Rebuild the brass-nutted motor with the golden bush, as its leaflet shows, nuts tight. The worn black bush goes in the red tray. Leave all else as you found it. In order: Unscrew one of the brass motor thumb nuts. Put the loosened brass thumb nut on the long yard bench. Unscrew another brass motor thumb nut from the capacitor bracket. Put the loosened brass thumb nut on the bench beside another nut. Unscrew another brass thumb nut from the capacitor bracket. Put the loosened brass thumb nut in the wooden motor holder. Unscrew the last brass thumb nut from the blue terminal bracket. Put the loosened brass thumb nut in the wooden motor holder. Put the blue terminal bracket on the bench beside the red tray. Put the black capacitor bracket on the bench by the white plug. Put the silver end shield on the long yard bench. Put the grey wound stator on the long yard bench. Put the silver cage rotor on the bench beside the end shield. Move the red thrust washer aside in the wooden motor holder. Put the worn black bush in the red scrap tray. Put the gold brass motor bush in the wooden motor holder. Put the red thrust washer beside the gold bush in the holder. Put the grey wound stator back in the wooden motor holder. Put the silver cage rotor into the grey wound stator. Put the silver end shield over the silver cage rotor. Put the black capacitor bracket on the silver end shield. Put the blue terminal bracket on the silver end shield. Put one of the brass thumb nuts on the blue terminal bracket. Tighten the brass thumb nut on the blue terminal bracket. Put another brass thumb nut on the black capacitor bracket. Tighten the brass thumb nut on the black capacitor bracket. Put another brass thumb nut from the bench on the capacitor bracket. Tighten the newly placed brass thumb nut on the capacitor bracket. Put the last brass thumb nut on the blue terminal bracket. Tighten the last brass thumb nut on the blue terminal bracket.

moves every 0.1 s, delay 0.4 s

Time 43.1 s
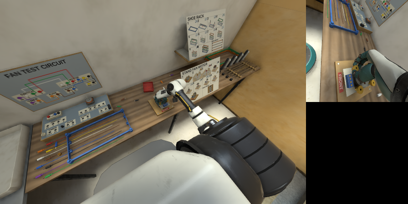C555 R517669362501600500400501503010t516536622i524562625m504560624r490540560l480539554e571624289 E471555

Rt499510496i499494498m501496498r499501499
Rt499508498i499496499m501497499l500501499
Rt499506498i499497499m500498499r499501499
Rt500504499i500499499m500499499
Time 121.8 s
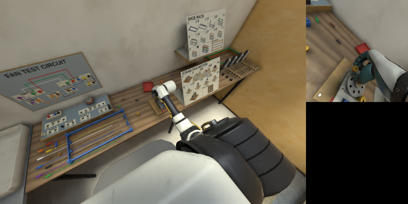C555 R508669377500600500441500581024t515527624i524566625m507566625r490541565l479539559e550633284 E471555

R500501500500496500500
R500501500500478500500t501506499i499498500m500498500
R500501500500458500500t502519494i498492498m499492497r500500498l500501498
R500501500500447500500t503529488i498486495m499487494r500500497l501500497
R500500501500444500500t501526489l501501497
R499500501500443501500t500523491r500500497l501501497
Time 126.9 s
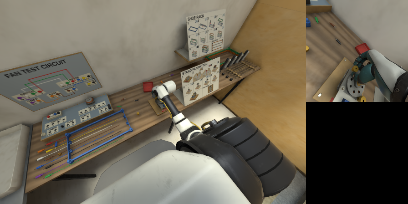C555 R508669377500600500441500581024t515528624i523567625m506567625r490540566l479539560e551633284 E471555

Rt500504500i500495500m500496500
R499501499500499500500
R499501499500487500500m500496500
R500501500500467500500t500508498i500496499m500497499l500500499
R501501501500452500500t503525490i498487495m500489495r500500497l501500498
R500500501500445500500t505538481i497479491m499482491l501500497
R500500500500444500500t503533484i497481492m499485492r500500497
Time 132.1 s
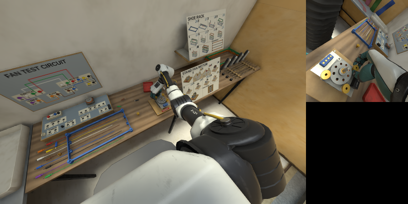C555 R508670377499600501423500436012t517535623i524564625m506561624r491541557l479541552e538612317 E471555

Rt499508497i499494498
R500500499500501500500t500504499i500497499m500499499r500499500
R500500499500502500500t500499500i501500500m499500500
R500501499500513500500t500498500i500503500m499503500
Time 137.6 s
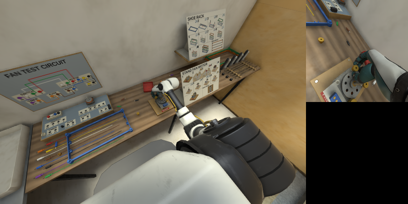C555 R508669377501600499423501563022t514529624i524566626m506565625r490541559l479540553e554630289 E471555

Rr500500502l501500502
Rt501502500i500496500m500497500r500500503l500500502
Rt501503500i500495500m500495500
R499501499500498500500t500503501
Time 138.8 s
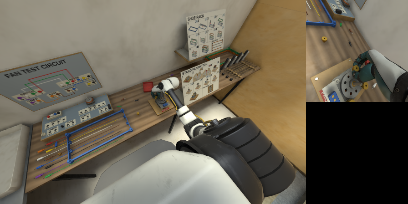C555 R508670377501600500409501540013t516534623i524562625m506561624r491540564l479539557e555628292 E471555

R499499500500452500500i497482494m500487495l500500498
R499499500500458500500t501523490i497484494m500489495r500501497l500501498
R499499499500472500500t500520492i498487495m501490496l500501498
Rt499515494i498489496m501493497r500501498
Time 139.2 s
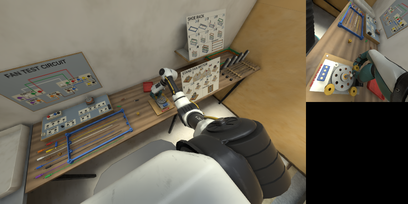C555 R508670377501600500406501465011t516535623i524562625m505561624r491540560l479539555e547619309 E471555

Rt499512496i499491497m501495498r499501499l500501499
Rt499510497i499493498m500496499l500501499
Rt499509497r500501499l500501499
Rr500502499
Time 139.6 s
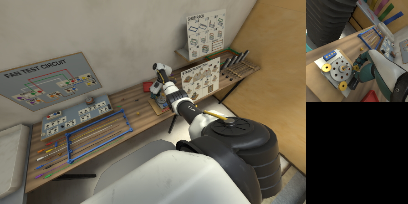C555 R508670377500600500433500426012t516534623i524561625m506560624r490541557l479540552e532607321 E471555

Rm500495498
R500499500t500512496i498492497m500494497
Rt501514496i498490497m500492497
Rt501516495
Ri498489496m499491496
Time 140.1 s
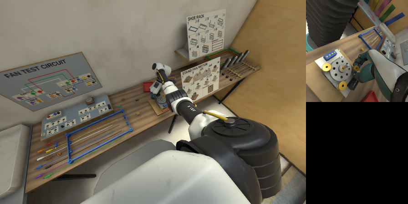C555 R508670377500600500433500426013t515534623i524561625m506561625r490543556l478541551e531606321 E471555

Rt501515495i498490497m499492497
R500499499t500512496i498491497m500493497
Rt500506498i499496499m500497499
Rt501500500i500500499m501500500
R500499500500510500500t500498500i500502500m500502500
R500499500500526500500t500497500i500503500m500503500
R501500498500539500500
R500501498500547500500
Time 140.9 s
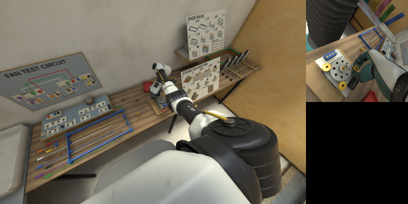C555 R508669377500600501433500426013t515533623i524562625m506562625r490543556l478541551e531606321 E471555

R499501498500553500500
R499501497500557500500
R499501497501558500500
R499502498501557501500
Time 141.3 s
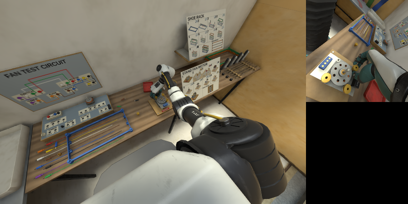C555 R509669377501600500407501463020t515531623i525566626m506565625r490543556l478541551e544617312 E471555

R498502498501556501500
R498502498501555500500t500499500i500501500m500501500r500498504l500499503
R499501499501539500500t500498501i499501500r500499503
Rr500498507l501498506
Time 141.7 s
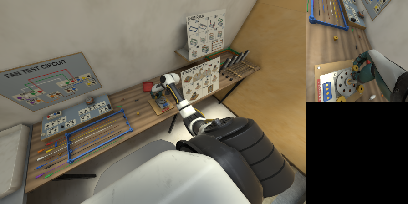C555 R508669377502600500405502530020t515530623i525566625m506565625r490543556l478541551e555625299 E471555

R500501500500505499500t500498501
Rr500500504l500500503
Rr500500502l500500502
Rr500500502
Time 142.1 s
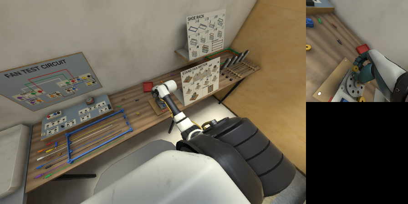C555 R508669377500600500440500580022t515529624i524566625m506566625r490542559l478540553e552632285 E471555

Rt500504500i500495500m500495500r500499502l501499502
R499501500500499500500t501515496i499493498m500494498r500500501l501500500
R499501500500494500500t504532487i498484495m500485494r500500498l501501498
R500501499500475500500t506543475i497477490m499480489r500500497l501500497
R500501500500457500500t505535483i497481493m499486494r500500497l501500497
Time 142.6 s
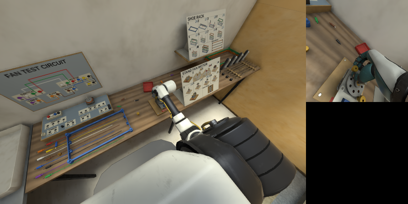C555 R508669377500600499442501581024t515528625i524566625m506566625r490541565l478539558e551632284 E471555

R499500500500446500500t503526489i497485495m499490496r500500497
R499500501500444501500t502522491i496489496m500492497r500500497l500500498
R499500501500443501500t501519493i498490497m501494498l500500498
R499500500500442501500t500513496i498493498m501496499r500500497l500500498
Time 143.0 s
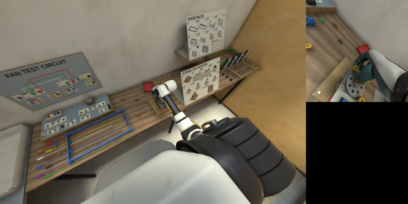C555 R508669377501600499431501573011t515535623i525562625m506560623r490541564l479540557e553631287 E471555

R499500500500443500500t499507498i498495499m501499500l500501498
R499501500499448500500t499504499i498496499m501500500r500501497l500501498
R499501500499453500500t499502499i499497499m500501500
R499500499499462500500r500501499l500501499
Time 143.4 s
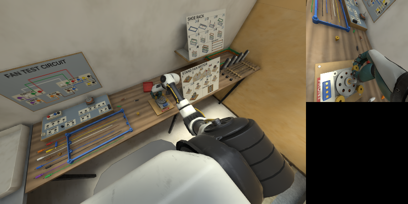C555 R508669377501600501400501497011t516535623i525563625m506560624r490540560l479539554e550621306 E471555

R499498498500477499500t498505498i499493498m500498499r499502499
R500497498t499511496i498491497m500495498
Rt500519493i498487495m500491496
Rt501520492
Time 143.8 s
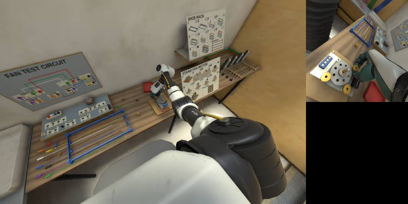C555 R508669377500600501420500440014t516534624i524564626m506562624r490541557l479540552e537611318 E471555

Rt502521492i498487496m500490496l500501500
hold
Rt502520493i497488496
Rt502517494i498489496m500493497
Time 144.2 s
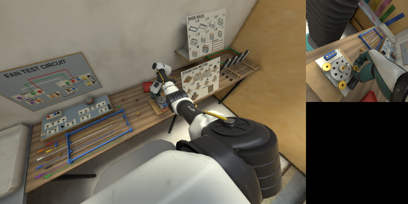C555 R508669377500600501434501425013t515535623i524562625m506562624r490543556l478541551e532607321 E471555

Rt502513496i498492497m500494498
Rt501509497i498494498m500496498
Rt501507498i498495498m501497499
Rt501505499i499495499m501498499
Rt501504499i499495499
R500499499500501500500t500502499i500498499m500499499
R500499499500502500500t500500499i500501500m499500500
R500500499500515500500t500498500i500503500m499502500
R500500499500532500500t500497500i499503500m500503500
R500502498500544500500
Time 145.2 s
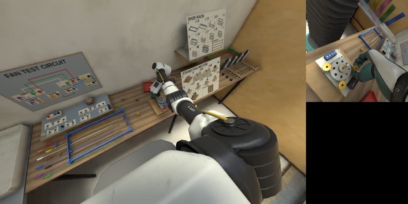C555 R508669377500600501434501425014t515534624i524563626m506563625r490543556l478542551e532607321 E471555

R500502498500551500500m500501500
R499502497500555501500
R499502497500558501500
R499503498501558501500
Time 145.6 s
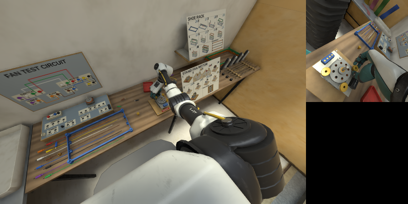C555 R509668377501600501420501440018t515532624i524566626m505565625r490543556l478542551e537611317 E471555

R499502499501545501500t500498500i500499500r500499504l500500502
R498501499501524501500t500497501m501500500l501498505
Rr501497505l500498503
Rm501501500r501498504l501498505
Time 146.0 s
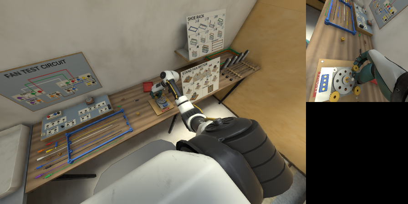C555 R508669377501600499400502509021t515531624i523567625m506566625r490543556l478542551e553623302 E471555

Rr500498503
Rr500500502l501499504
Rr500500502l500500502
R499502499l500500501
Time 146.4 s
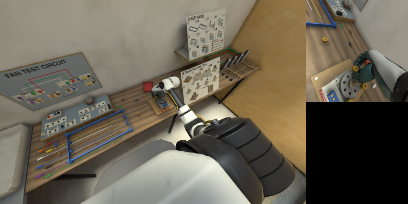C555 R508669377500600500412500548023t514528624i523566625m506566625r490541561l478540555e556628293 E471555

Rr500500502
Rt501500500
Rr500501501
hold
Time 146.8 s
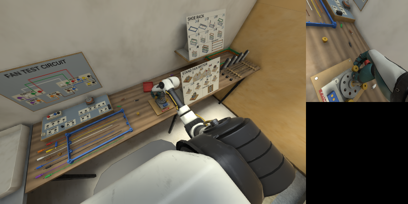C555 R508669377500600500412500548024t514527625i523566625m507567625r490540565l479539559e556628293 E471555

hold
Rt500505500i501495500m500495500
R500501499500495500500
R500501500500477500500t500502500i500499500m499500500
R500501500500459499500t501510497i499496498m499496498r500500499l500500499
R500501500500447500500t501518494i498491497m499492497r500500497l501500497
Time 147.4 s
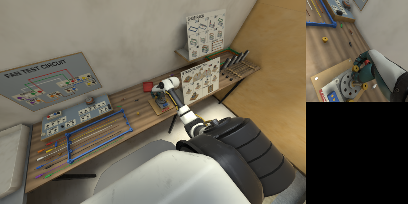C555 R508669377500600500412500548022t515528625i523565626m507566625r490540566l479539559e556628292 E471555

R499500500500443500500t501520492i498488496m500491496
R499500500499444501500t501523491i498485495m500490496r500500497
R499500500499449500500t501522491r500500497l500500498
R499499500500454500500t501521492l500500498
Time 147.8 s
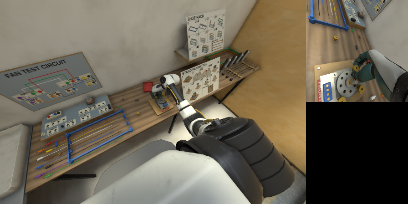C555 R508670377501600500401501512015t516533624i524564625m506563624r490540566l479539559e555625299 E471555

R499498499500465500500t500520492r499500497l500500498
R499497498500481500500t500518494i498487496m500492497r499500497l501501498
R500496498t500516494i498490497m500494497l500501498
Rt500513496i498492498m500495498r500501497l500501498
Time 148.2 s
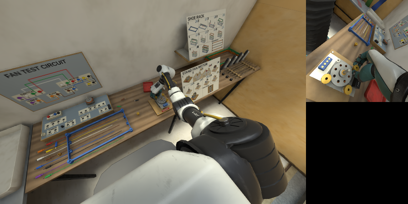C555 R508670377500600501422501437012t516535623i524563625m506561624r491540561l479539555e536610318 E471555

Rt501511496i498493498m500496498l500501498
Rt500505499i499495499m500498500
Rt500504499r500501499l500501499
Rt500505498i499494498m500498499r500502499
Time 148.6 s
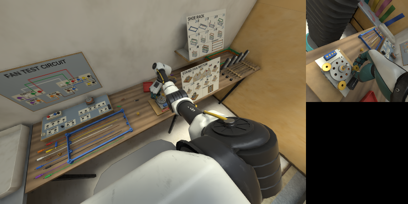C555 R508669377500600501434500425013t515534624i524563625m506561624r490540559l479540553e532607321 E471555

Ri499495499
Rt501505499i499496499m500499499
Rt502508498m500498499
Rt502513496i499493497m500495498
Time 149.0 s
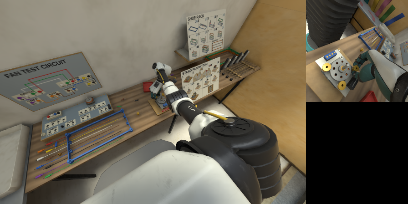C555 R508669377500600501434501425015t515532624i524563626m506562625r490541557l478541551e532607321 E471555

Rt502513496
hold
Rt502513496i499492497
Rt502515496i499491498m499494498
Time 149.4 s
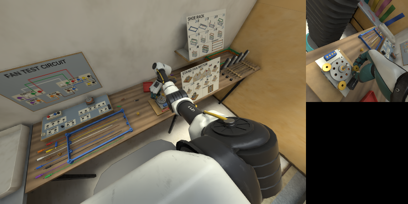C555 R508669377500600501434501425015t515532624i524562626m506562624r490543556l478542551e532607321 E471555

hold
Rt502515495i498490497
Rt502513496i498491497
Rt501509497i499494498m500496498
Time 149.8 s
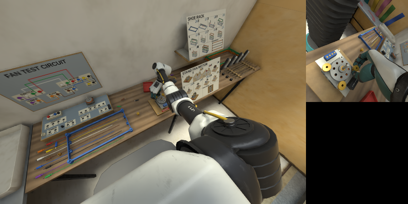C555 R508669377500600501434501425014t515533624i524562625m506561624r490543556l478542551e532607321 E471555

Rt501507498i499495498m500498499
R499499499t501505499i499496499m501499500
R498496499
R496493497t501507498i499495498m500498499
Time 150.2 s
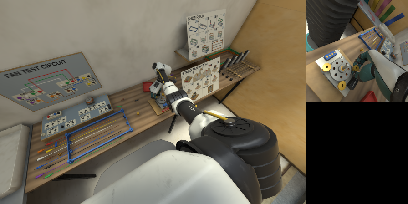C555 R508669377500600501434501425013t515533624i524562625m506561624r490543556l478542551e532607321 E471555

R486497493500502500500i499495499
R475503488500503500500t501505499
R464509483500504500500t501506498i499495499r500500501l500500501
R458513480500504500500t501507498i499494498
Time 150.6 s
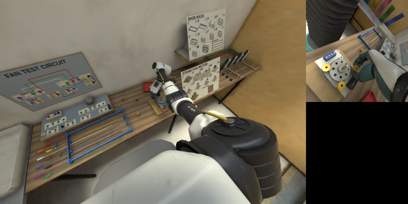C555 R508667377500600501434501425015t515532624i524563625m506562625r490543556l478542551e532607321 E471555

R455515479500505500500t501507498i499495498
R454515479500505500500r500500499l501500500
R455515479500505500500t501509498i499495498m500497499
R456516479500505500500t501510497i499494498l500500499
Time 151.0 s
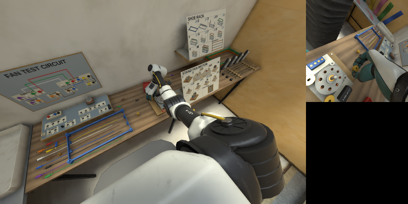C555 R497669372500600501431500428015t515532624i524562626m506561624r490543557l478542552e529611317 E471555

R461519481500504500500t501511497i499493498m500496499
R469522485500503500500
R481521491500502500500t502512496i499492498m500495498
R491518496t502513496
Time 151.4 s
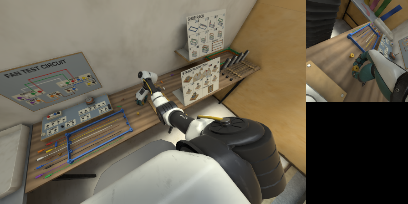C555 R477676363500600500425500434014t515533624i524563625m506561624r490543556l478542551e518616308 E471555

R498513499501501500500t502514496i499491498m500495498
R499510498t501508498i499493498m500497499
Rt501507498i499494498
Rt501506499i499496499m500498500
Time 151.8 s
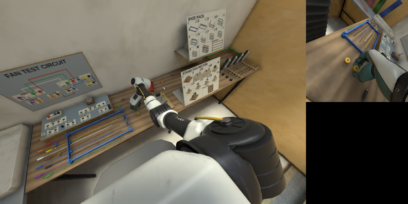C555 R469683359501600500423500436014t515533624i524562625m506561624r490543556l478542551e513616306 E471555

Rt501505499i499497499m500499500r499500501l501500501
Rt501504499
R500501500t501503499i499497499m500500499r500499502l501499502
Rr500499502l501499502
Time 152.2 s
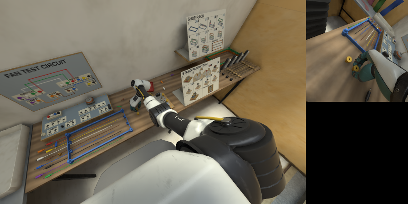C555 R469686359500600500423501436014t515532624i524562625m506561624r490543556l478542551e512615307 E471555

Rr500499502
Rt501506499i500496499m500498500r500500502l500499502
Rt500503500i500498500m500499500r500500501l500500501
Rt500499500i499500500m500501500r500500499l500500499
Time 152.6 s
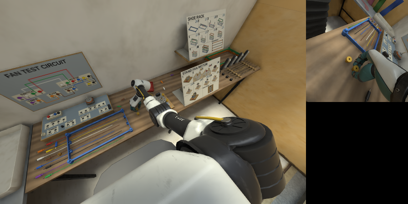C555 R469686359500600500423501436015t515532624i524563625m506562625r490542558l479541553e512615307 E471555

Rt500497500i499502500m500503500
Rt500496500i500504500m500505500
Rt500494500i500506500m500506500r500500501l500500501
Rr500500503l501498503
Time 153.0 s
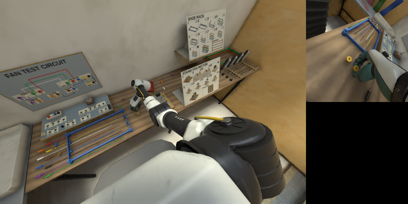C555 R469686359500600500423501436016t515532625i524563626m506562625r490541560l478540554e512615307 E471555

Rr500500504
Rm500501501r500500504l501498503
Rl500500502
Rr500500502l500500502
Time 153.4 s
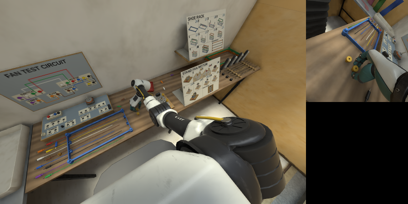C555 R469686359500600500423501436026t515526625i524568626m506567625r490541559l478540554e512615307 E471555

R499498499r500500502
R499494499l500500501
R499490499l500501501
R500488499r500499501
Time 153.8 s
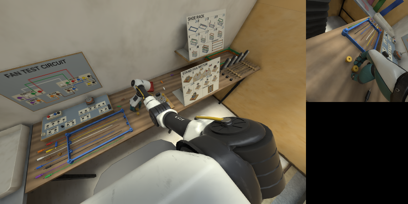C555 R469686359500600500423501436030t515524625i523570626m506569625r490541563l479538557e512615307 E471555

R500490498
hold
hold
hold
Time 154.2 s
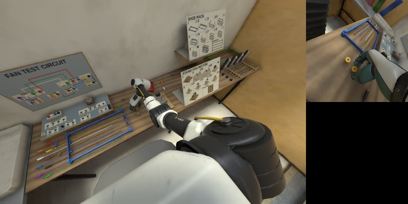C555 R469683359500600501423501436030t515524625i523570626m506569626r490541565l478539559e512615306 E471555

hold
hold
hold
hold
R499494500t500505499i500497499m500498499
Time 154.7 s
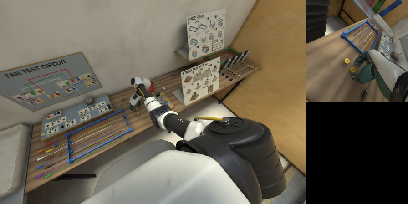C555 R469681359500600500423501436030t515524625i523570626m506569626r490540566l478539559e513617305 E471555

R500487500t501514497i500492498m500493498r500500498l501500499
R501474500500503500500t500507498i500496499m500497499r500500499l501500500
R504466501500508500500t501514496i499493499m500493498r500500498l500500498
R509468504500518500500t499493502i500503501m500502501r500500501l500500501
R514477506499528500500
R517487507499534500500i501504501
